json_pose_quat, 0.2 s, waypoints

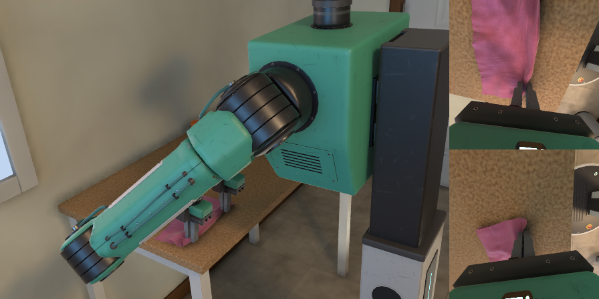R 415 -77 15, 9 -1 -100, -100 1 -9, 2. L 410 90 16, 10 1 -100, -100 0 -10, 8. Base. Camera -330 877 779, 55 -72 -43, -81 -58 -8
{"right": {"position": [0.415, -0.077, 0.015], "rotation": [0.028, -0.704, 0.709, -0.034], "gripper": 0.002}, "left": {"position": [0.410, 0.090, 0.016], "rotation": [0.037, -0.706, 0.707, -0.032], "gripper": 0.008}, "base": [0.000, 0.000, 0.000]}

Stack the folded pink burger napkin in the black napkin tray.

{"right": {"rotation": [0.029, -0.704, 0.709, -0.034], "gripper": 0.000}, "left": {"rotation": [0.036, -0.706, 0.707, -0.029], "gripper": 0.004}}
